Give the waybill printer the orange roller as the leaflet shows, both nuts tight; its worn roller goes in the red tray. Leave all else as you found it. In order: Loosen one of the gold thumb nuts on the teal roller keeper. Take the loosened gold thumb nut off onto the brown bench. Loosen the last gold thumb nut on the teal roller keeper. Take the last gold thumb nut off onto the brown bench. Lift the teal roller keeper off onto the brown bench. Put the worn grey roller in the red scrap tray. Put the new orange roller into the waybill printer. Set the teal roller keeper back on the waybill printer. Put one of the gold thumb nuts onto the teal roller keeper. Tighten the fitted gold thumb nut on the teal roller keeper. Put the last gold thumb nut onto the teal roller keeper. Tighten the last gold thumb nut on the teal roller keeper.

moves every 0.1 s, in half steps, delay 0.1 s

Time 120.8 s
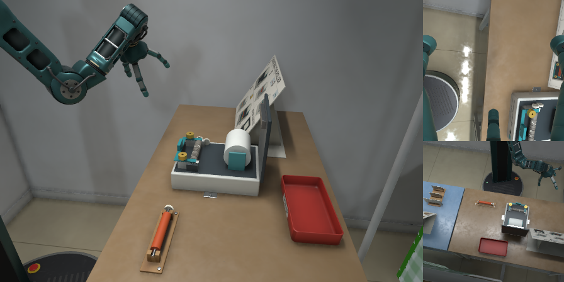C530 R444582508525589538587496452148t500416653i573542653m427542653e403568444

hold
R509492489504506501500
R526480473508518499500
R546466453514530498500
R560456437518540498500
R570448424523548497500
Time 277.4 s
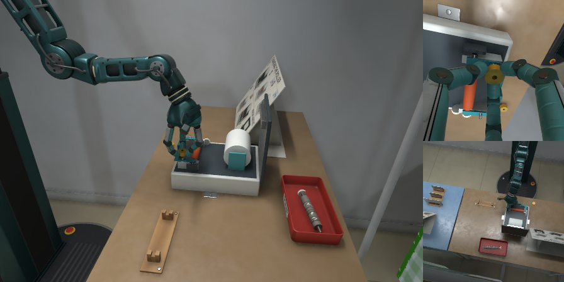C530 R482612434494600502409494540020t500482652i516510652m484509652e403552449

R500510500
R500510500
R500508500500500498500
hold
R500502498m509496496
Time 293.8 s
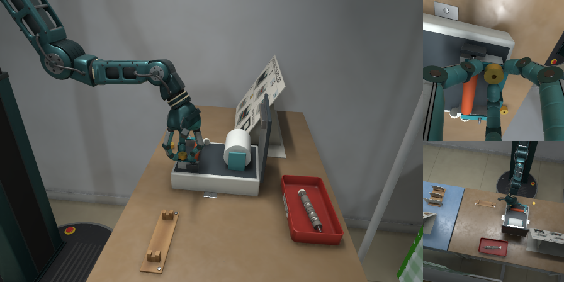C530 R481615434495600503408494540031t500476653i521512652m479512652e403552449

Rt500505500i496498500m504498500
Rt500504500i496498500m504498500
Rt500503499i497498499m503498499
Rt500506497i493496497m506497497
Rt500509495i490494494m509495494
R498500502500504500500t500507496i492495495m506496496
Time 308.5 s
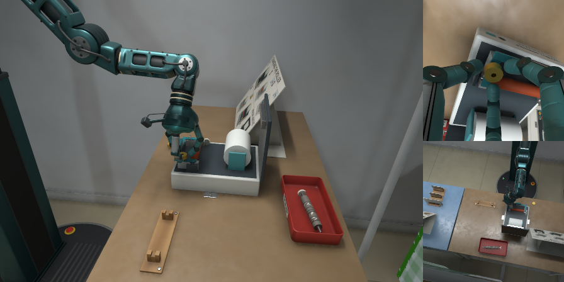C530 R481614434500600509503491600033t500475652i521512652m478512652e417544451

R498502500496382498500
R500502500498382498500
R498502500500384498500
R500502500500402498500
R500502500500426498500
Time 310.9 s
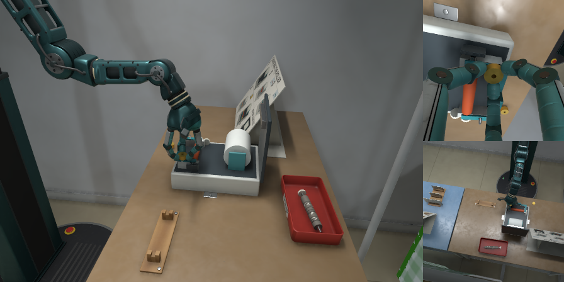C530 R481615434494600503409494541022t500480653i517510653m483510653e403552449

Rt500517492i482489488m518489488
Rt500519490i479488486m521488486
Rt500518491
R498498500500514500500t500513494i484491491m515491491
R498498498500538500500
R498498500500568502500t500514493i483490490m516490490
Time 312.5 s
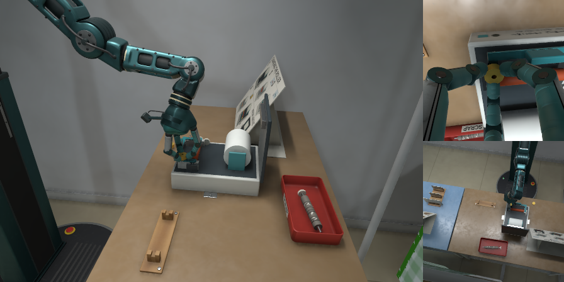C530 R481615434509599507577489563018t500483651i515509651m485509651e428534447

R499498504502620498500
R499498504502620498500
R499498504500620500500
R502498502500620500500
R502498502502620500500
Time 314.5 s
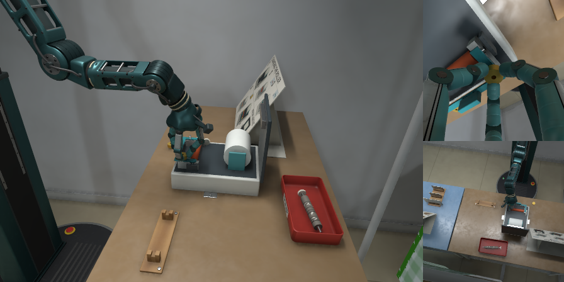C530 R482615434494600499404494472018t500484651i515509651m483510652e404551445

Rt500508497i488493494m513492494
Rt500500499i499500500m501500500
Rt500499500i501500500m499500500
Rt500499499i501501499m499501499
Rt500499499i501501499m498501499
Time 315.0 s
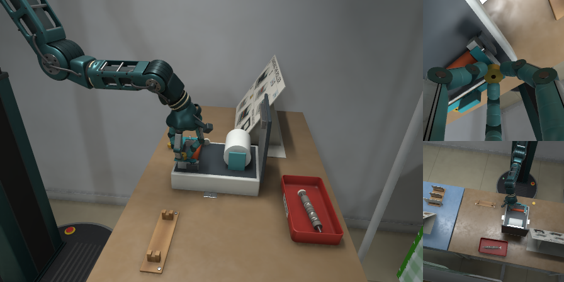C530 R482615434495600499404494472022t500482651i517510652m482510652e404551445

Rt500498499i501501499m498501499
Rt500497500i502501499m497502500
Rt500497500i502501499
Ri502501500
Rt500498501
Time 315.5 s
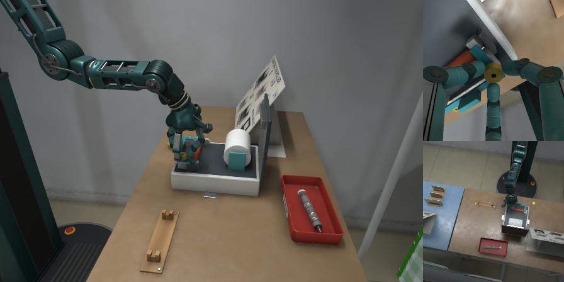C530 R481615434494600499404494472028t500478651i519511651m480512651e404551445

R500488500500498500500t500498501i502501502m499501501
R500464500500496500500t500498501
R499454504499472496500t500498501
R497460512495436489500
R496474520492406483500
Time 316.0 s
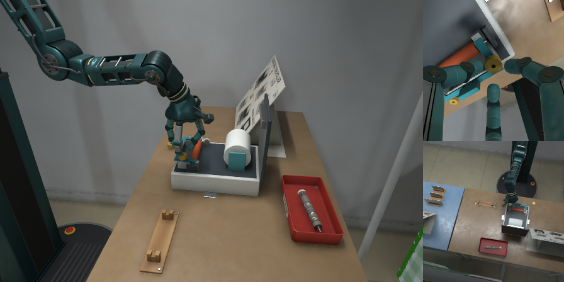C530 R481608435498600496412496453034t500475652i522513652m478513652e402552445

R495484522490394481500i501500500
R495490522485390478500
R495492522481390475500
R493494523477392475500
R495494522471392474500
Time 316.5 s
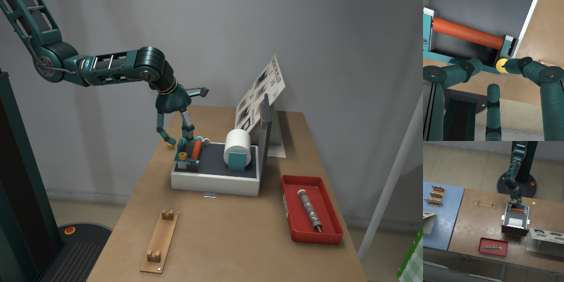C530 R480605441525596491487495401034t500475653i522513652m478513652e400553445

R495494522467394474500
R495494522463396475500
R495494522459398477500
R496494520454400478500
R495494522452402480500
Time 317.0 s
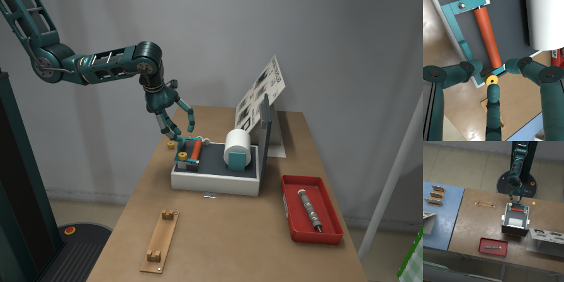C530 R480603446550586495559462428034t500475653i522513652m478513652e397554448

R495494522448402481500
R495496528445402485500
R492500535443400489500
R491502541442400495500
R488506547443402503500
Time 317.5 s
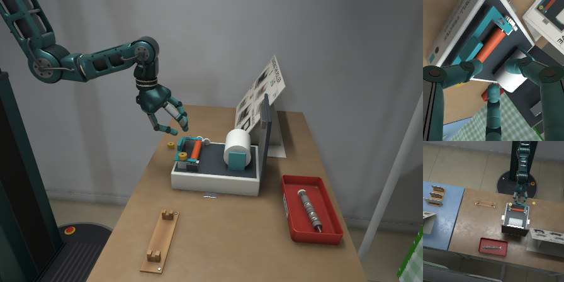C530 R478602453561579507577439519034t500475653i522513652m478513652e392556453

R487506553445402507500
R485510555447400507500
R485510555451400508500
R485510555452398510500
R487510555456396513500
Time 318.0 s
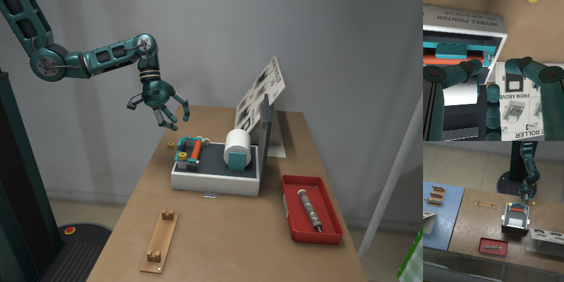C530 R474604467545588516526470592034t500475653i522513652m478513652e389557458

R487510555458394515500
R487514553464394518500
R486522549465392518500
R487534541469392518500
R486548534474392517500
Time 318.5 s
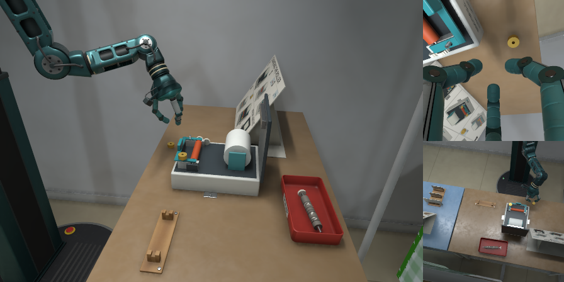C530 R470610481513598512432500573034t500475653i522513652m478513652e389557462

R485560526480392518500
R483566522484392518500
R488566519488406515500
R492566513495434511500
R495552505499462506500
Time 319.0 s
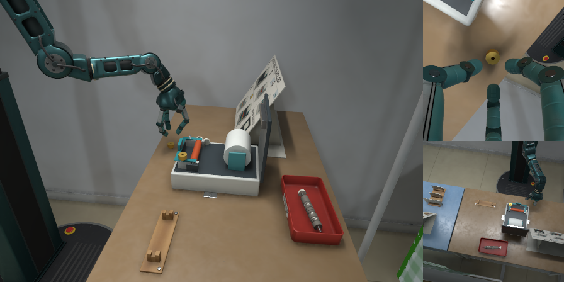C530 R466624486494600500400494503034t500475653i522513652m478513652e391556463

R496526501
R498506500502496500500
hold
hold
hold
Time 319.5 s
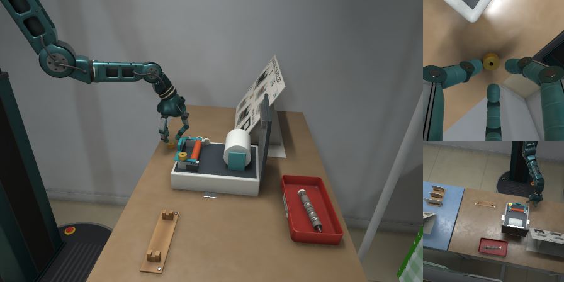C530 R465629486492600500401492491034t500475653i522513652m478513652e392556463

R500516500
R502530500
R500532500
R500526500
R500520500
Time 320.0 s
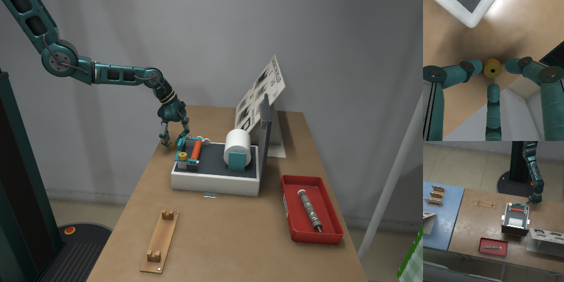C530 R466635486492600500401492491034t500475653i522513652m478513652e394555463

R502516502
hold
hold
R500500500500502500500
hold
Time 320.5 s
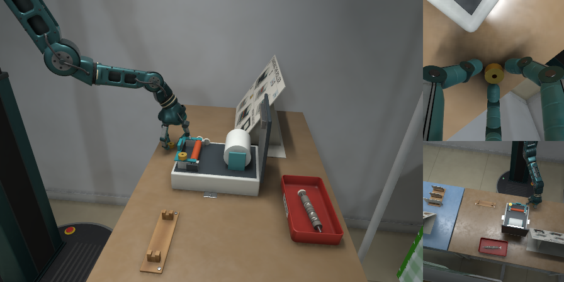C530 R466637487492600500401492492034t500475653i522513652m478513652e395555464

hold
Rt500503500i498499500m502499500
Rt500505500i496497500m504497500
Rt500505500
Rt500505500i496497500m504497500
Rt500504500i495497500m505497500
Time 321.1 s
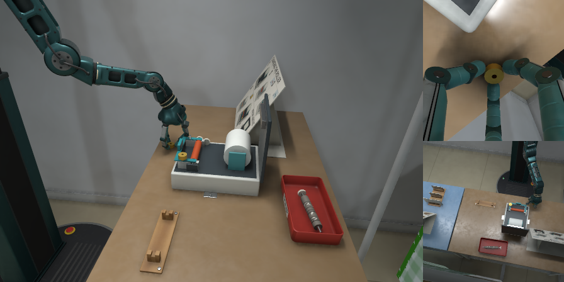C530 R466637487492600500401492492026t500479653i519511653m481511653e395554464

Rt500502499i497498499m503498499
Rt500505497i493496496m507496496
Rt500509496i489494494m511494494
R500496500t500510496i488493494m511493494
R500482500
R500462500t500508496
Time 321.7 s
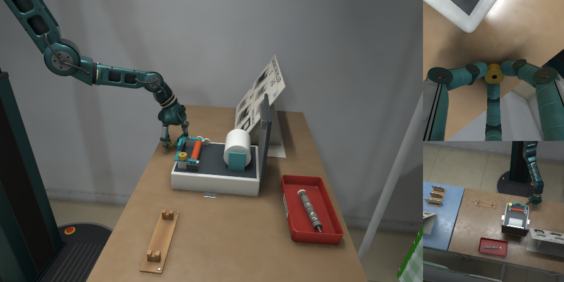C530 R466637487492600500401492492020t500482652i517510652m485509652e395555464

R500434500
R500414498
R505402493500502500500
R514404484498504500500
R535426464498510502500
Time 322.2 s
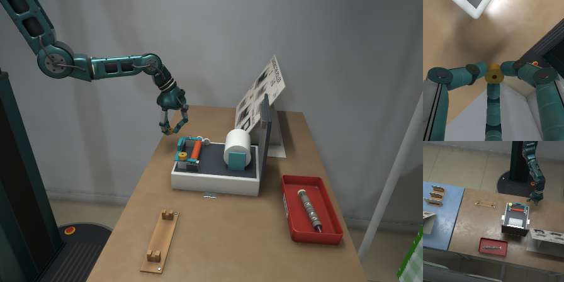C530 R466620486493600500401493493019t500482652i517510652m485509652e391556462

R556454443500518502500
R570480428500522502500
R570496426500522500500
R558506439500518500500
R540512457498514500500
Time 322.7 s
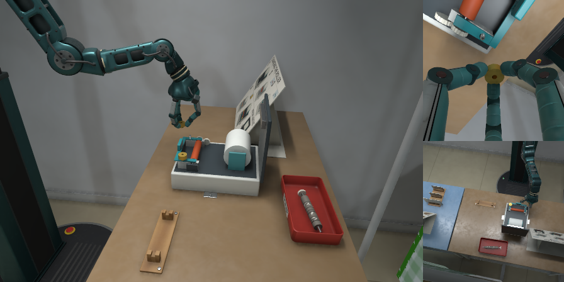C530 R481609471492600501401492509019t500482652i517510652m485509652e404551460

R519510478
R507504493
R500500500500500498500
hold
hold
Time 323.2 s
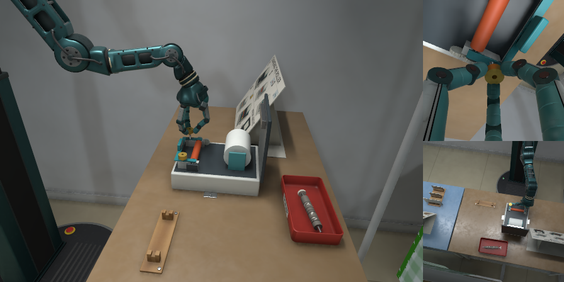C530 R485611466492600501401492514019t500482652i517510652m485509652e407550459

hold
R502502500
R504504501
R502506500
R500508500
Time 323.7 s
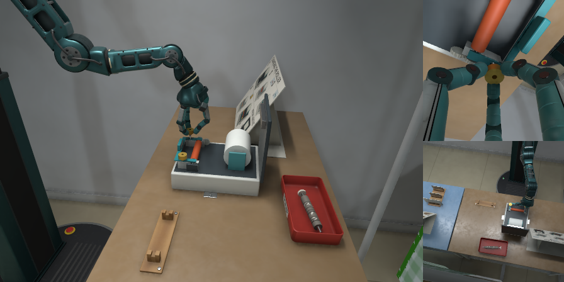C530 R485612466492600501401492514019t500482652i516510652m485509652e407550459

R500512500
R500512500
R500510500
R500508500
hold
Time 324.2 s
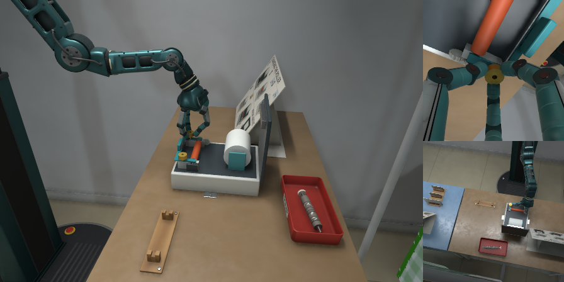C530 R485614466492600501401492514019t500483652i517510652m485509652e407550459

hold
R500502498500526500500
R500502498500556500500
R498502500500588502500
R498502500502608502500
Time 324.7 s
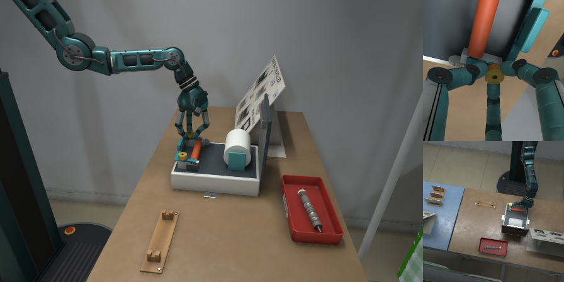C530 R485615466493600504412492546019t500482652i516509652m485509652e409549461

R498502500502618502500
R498502500502620502500
R498502500502620502500
R498502500502620500500t500508497i489492494
R498502502504622501500
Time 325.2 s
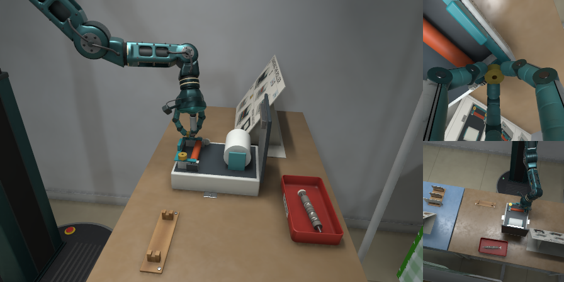C530 R485615466499599510486490598019t500482651i516509652m485509652e419542464

R498502502504622501500
R498502502504620499500
R499500504504620499500
R499500504504620499500
R499502504504622499500i489492494
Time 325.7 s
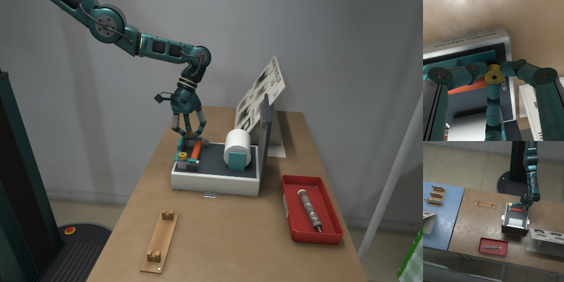C530 R485615466511599507579487560019t500482652i516509652m485509652e431531464

R501502504502622498500i489492494
R501500504502620500500i489492494
R503500504502620500500i489492494
R504502502502620500500i489492494
R504502502502622500500i489492494
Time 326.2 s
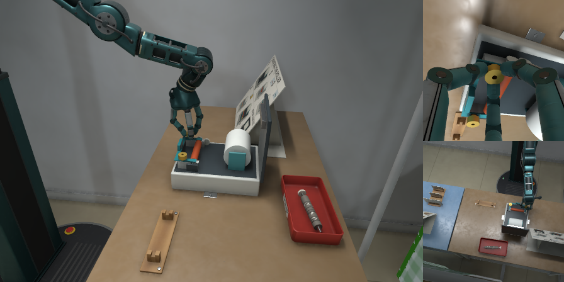C530 R485615466512599494591487460019t500482652i516509652m484509652e434529459

R504502501504622501500i489492494
R504502501504622499500i489492494
R504502501504622499500i489492494
R504500499504620499500i489492494
R502500498504620497500i489492494
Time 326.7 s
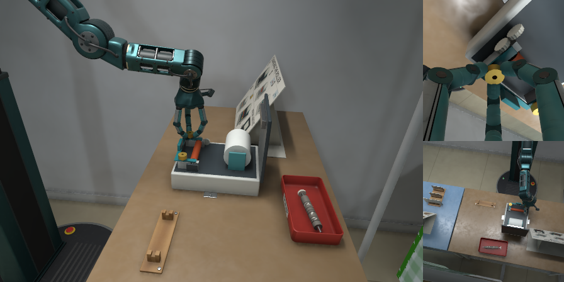C530 R485615467500599489508489401019t500483652i516509652m484509652e423540455

R502502498502622496500i489492494
R502502498502618496500i489492494
R502500498500600498500i489492494
R500500498500574498500i489492494
R500500498500542498500i489492494
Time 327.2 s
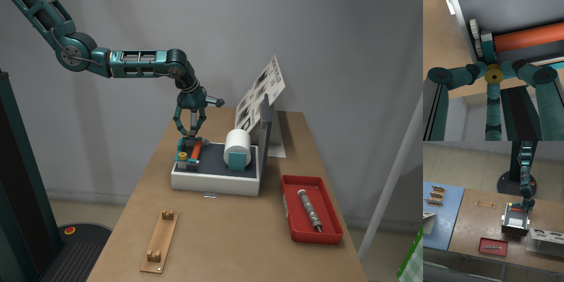C530 R485615467493600496420492441019t500482652i516509652m485509652e409549456

R500500500500516498500i489492494
Ri489492494
Ri489492494
Rt500506497i492494495m508495496
R500502498498496500500t500502499i497498499m503498499
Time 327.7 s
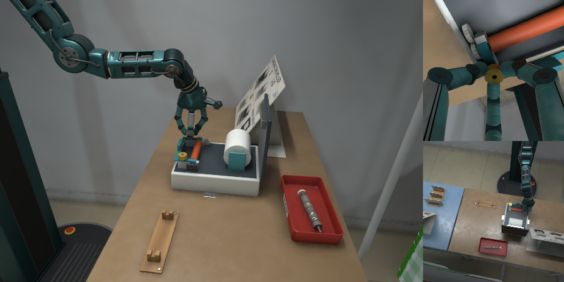C530 R485615467494600496416493447019t500482652i516509652m485509652e408550456

R500500498498488500500t500499500i501500500m499500500
R500500498500466502500t500499500i501501500m499501500
R500500498500440502500t500498500i502501500m498501500
R500498500500410502500t500498500i502501500m498501500
R498498500498392502500t500496500i503502500m497502500
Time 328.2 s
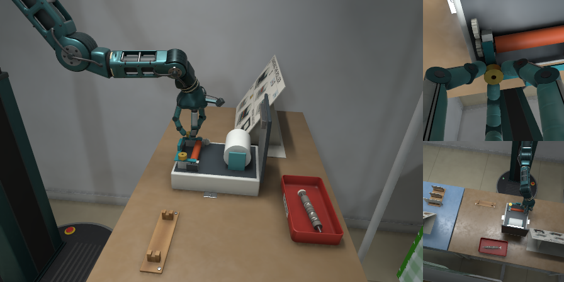C530 R485615466495600493436491424024t500480652i518511652m482510652e410548455

R500498502498382502500i502501500
R500500502498380502500
R500498502498382500500t500499500
R500498500496382499500t500499500i501501500
R498500500496380499500m499501500
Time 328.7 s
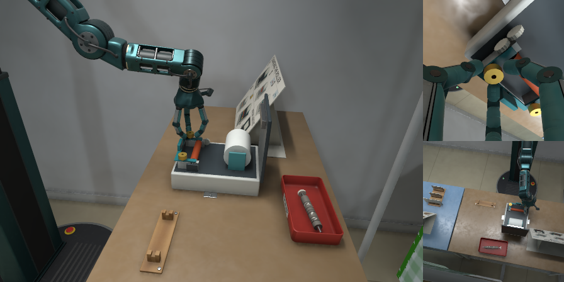C530 R485615466505599489542488410031t500476652i520512652m479512652e425538455

R498500500498380500500
R498500500498380500500
R500498500498380498500
R500498500500382498500
R498498500500382500500
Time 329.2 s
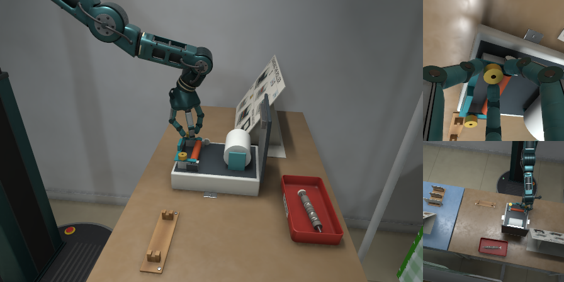C530 R485615466514599497597486482033t500475652i521512652m478512652e433530459

R500498498498382502500
R500500500498380502500
R502500500498380502500
R502500500498380502500
R500500500496382501500
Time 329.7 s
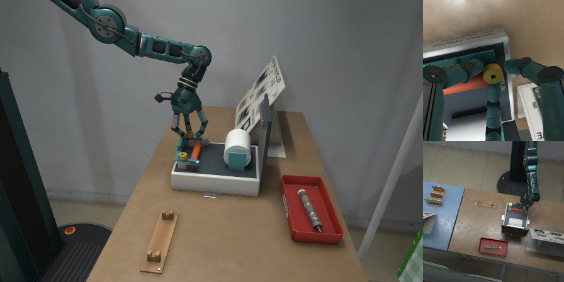C530 R485615466508599510563487576033t500475652i521512652m478512652e431531464

R500502500496382501500
R500502502496382499500
R500500500496382499500
R500500502496382498500
R500500502496380498500
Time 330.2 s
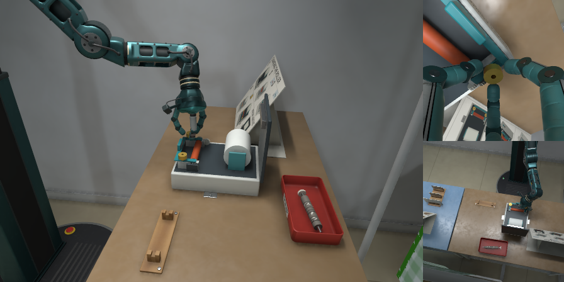C530 R485615466495600509456490589033t500475652i521512652m478512652e416544464

R498502502498380498500
R500502500498384498500
R500502498500402498500
R502502498500426498500
R500502498500458498500
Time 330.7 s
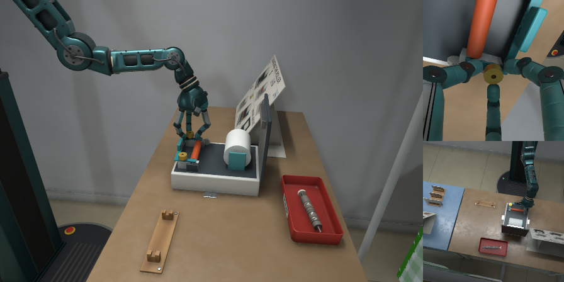C530 R485615466492600502404492526033t500475652i521512652m478512652e408549460

hold
R498500500
hold
Rt500502500i498499500m502499500
Rt500504500i496498500m504498500
hold
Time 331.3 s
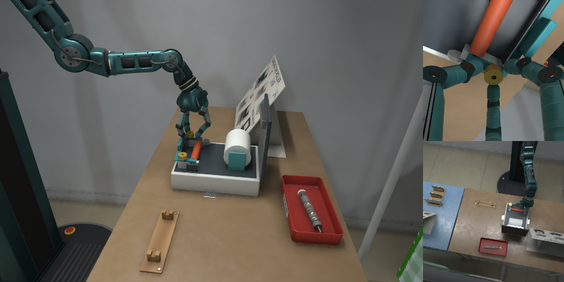C530 R485615466493600501401493514031t500476652i521512652m479512652e407550459

Rt500504500i496498500m504498500
Rt500504500i496498500m504498500
Rt500501499i499499499m502499499
Rt500504498i495497497m506497497
Rt500506497i492495496m509495495
R500500500500504500500
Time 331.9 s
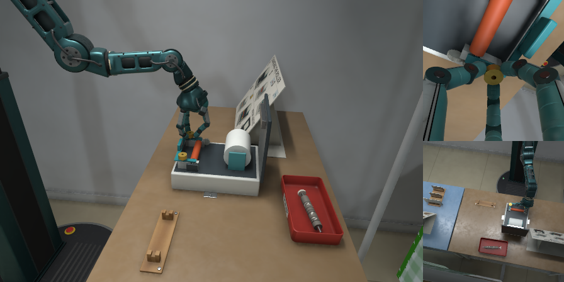C530 R485615466492600501401492514022t500481652i516509651m483510652e407550459

R500500500500526500500
R500498500500554500500t500506498
R498500500502584502500
R498500500502606502500
R498500500502618502500t500507497
